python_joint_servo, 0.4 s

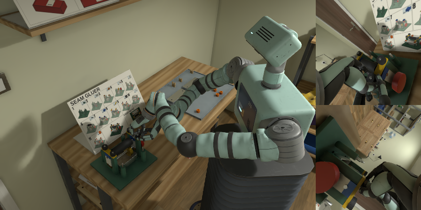R joints 28 43 -48 113 -4 -34 -11, 518 -98 151, 97 -7 -24, 8 100 1, 13, tips 13 21 104, 13 57 106, 5 36 62. L joints 79 1 -65 64 71 -119 135, 523 -97 155, 0 1 -100, -92 -40 0, 13, tips 13 -21 104, 13 -58 105, 5 -36 62. Torso joints 312. Base. Camera 463 763 992, -3 -79 -61, -100 4 0
right.servo_j([0.493, 0.747, -0.841, 1.979, -0.075, -0.593, -0.198])
right.gripper.move(0.013)
right.move_thumb(0.013, 0.021, 0.104)
right.move_index(0.013, 0.057, 0.106)
right.move_middle(0.005, 0.036, 0.062)
left.servo_j([1.375, 0.018, -1.139, 1.111, 1.246, -2.069, 2.356])
left.gripper.move(0.013)
left.move_thumb(0.013, -0.021, 0.104)
left.move_index(0.013, -0.058, 0.105)
left.move_middle(0.005, -0.036, 0.062)
torso.move(0.312)
base.move(0.000, 0.000, 0.000)

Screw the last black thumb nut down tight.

right.servo_j([0.486, 0.732, -0.835, 1.979, -0.079, -0.616, -0.195])
right.gripper.move(0.000)
right.move_thumb(0.017, 0.061, 0.085)
right.move_index(0.020, 0.020, 0.085)
right.move_middle(0.005, 0.036, 0.058)
left.servo_j([1.374, 0.024, -1.141, 1.119, 1.241, -2.057, 2.336])
left.gripper.move(0.000)
left.move_thumb(0.018, -0.060, 0.085)
left.move_index(0.020, -0.020, 0.085)
left.move_middle(0.005, -0.036, 0.057)
